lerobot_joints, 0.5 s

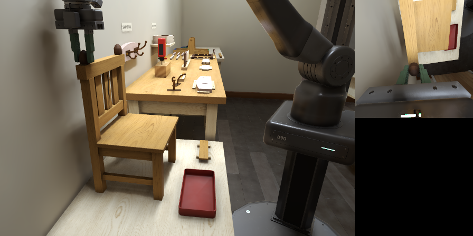R joints 45 60 24 0 96 -68, 520 -549 440, 0 0 -100, -39 92 0, 27. Torso joints 457. Base. Camera 941 35 531, -78 -51 -37, -55 83 1
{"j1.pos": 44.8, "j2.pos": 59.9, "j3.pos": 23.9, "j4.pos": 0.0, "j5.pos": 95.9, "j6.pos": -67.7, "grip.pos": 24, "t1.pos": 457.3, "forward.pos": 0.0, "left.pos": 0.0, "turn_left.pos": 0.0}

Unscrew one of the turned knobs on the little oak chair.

{"j1.pos": 44.8, "j2.pos": 59.8, "j3.pos": 24.1, "j4.pos": -0.1, "j5.pos": 95.9, "j6.pos": -39.4, "grip.pos": 38, "t1.pos": 457.2, "forward.pos": 0.1, "left.pos": 0.1, "turn_left.pos": 0.0}
